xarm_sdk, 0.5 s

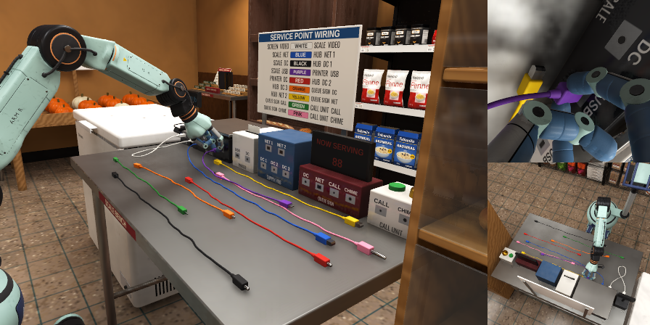R 678 100 847, 61 -2 -79, 79 -2 61, 21, tips 0 28 101, 14 -1 141, -14 0 141. Base. Camera 40 -943 1153, 56 78 -28, 81 -59 1
arm.set_servo_cartesian([678.1, 99.7, 846.8, 142.4, 0.4, 88.5])
arm.set_gripper_position(128)
arm.move_thumb(0.0, 28.1, 100.7)
arm.move_index(13.5, -0.8, 141.0)
arm.move_middle(-14.4, -0.2, 141.3)
base.move(0.0, 0.0, 0.0)

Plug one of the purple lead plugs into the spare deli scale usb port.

arm.set_servo_cartesian([692.1, 99.2, 845.4, 142.0, 0.3, 88.9])
arm.set_gripper_position(41)
arm.move_thumb(0.0, 28.1, 100.6)
arm.move_index(-6.1, 1.1, 132.4)
arm.move_middle(5.5, 1.4, 132.6)
base.move(-0.1, 0.0, 0.0)
